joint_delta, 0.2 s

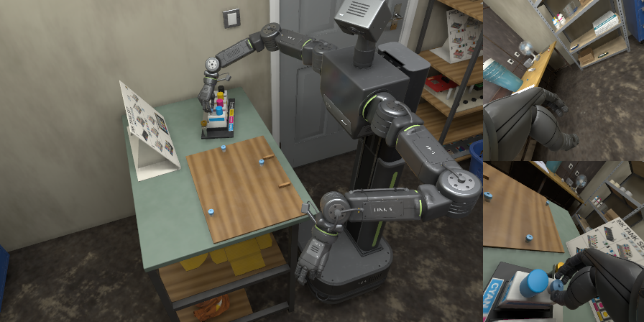R joints 87 76 -108 71 134 -50 -71, 501 -483 129, 0 1 -100, 71 70 1, 17, tips 13 20 105, 21 50 106, 6 50 106, -8 36 47, -18 35 43. L joints 98 90 -101 111 57 -68 62, 472 486 232, 0 0 -100, -82 -57 0, 39, tips 13 -13 105, 20 -65 106, 6 -65 105, -9 -34 56, -18 -33 50. Torso joints 761. Base. Camera 733 930 1127, -18 -70 -69, -95 31 -7

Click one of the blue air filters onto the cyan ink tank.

R506501501500494493506503t500499500i500503500m500502500r500500500l500500500 L499498499498500501501501t500500500i500500500m500499500r500500500l500500499 B500500500
